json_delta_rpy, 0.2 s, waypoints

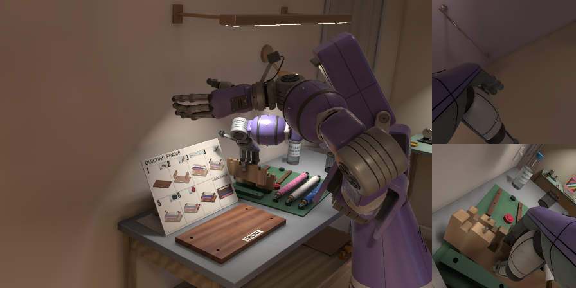R 549 -466 125, 0 0 -100, -14 -99 0, 12, tips 16 32 125, 20 60 125, 4 59 125, -13 57 122. L 407 301 590, 96 -27 0, -26 -93 28, 96, tips 15 12 123, 21 -106 124, 4 -106 125, -13 -107 122. Base. Camera -84 1256 805, 39 -87 -30, -90 -42 4

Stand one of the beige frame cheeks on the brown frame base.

{"right": {"position": {"x": -0.6, "y": -0.4, "z": 40.0}, "rotation": {"roll": -0.4, "pitch": 0.2, "yaw": -0.6}, "grip": 0.00, "thumb": {"thumb_x": 0.7, "thumb_y": 18.1, "thumb_z": -5.9}, "index": {"index_x": -0.2, "index_y": -9.7, "index_z": -3.3}, "middle": {"middle_x": 0.3, "middle_y": -3.8, "middle_z": -1.7}, "ring": {"ring_x": 0.2, "ring_y": -2.3, "ring_z": -0.7}}, "left": {"position": {"x": -0.1, "y": -0.1, "z": 0.0}, "rotation": {"roll": 0.0, "pitch": 0.1, "yaw": -0.1}}, "base": {"forward": -0.3, "left": -0.4, "turn_left": 0.0}}
